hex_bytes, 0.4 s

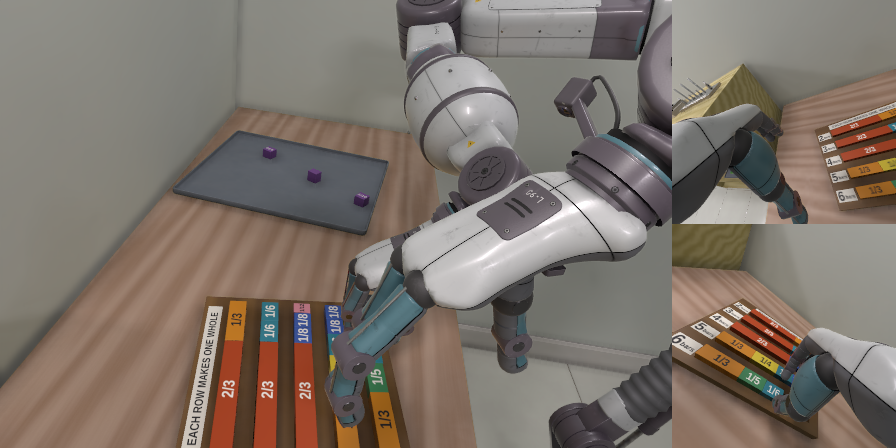R 114 479 527, -4 100 0, -100 -4 -9, 17, tips 21 32 153, 23 83 155, 9 55 87. L 110 281 274, 0 100 1, 95 0 32, 119, tips 22 14 152, 30 -130 154, 6 -130 154. Base. Camera 543, 7 51 86, 99 -13 0

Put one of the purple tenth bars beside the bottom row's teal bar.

47E8DC7587F78066C7D507FE7E38007F382B8017FD7FE825800800800800800800000800800800800800800800800800800800800
